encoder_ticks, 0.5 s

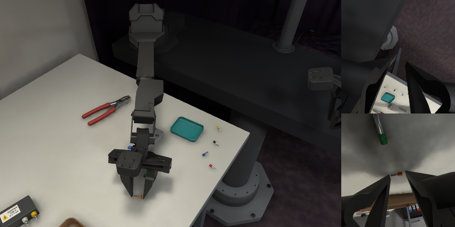R joints 36 62 39 -9 47 17, 632 -76 815, 49 22 -84, -41 91 0, 29. L joints 45 -10 125 9 62 -29, 247 245 939, -5 -14 -99, 94 33 -9, 27. Camera 846 181 1433, -57 -41 -71, -58 82 -1
2463,2758,2492,1944,2585,2240,29,2559,1934,3466,2145,2757,1713,27

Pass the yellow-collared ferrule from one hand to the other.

2464,2751,2502,1943,2585,2242,9,2559,1934,3466,2145,2757,1713,27
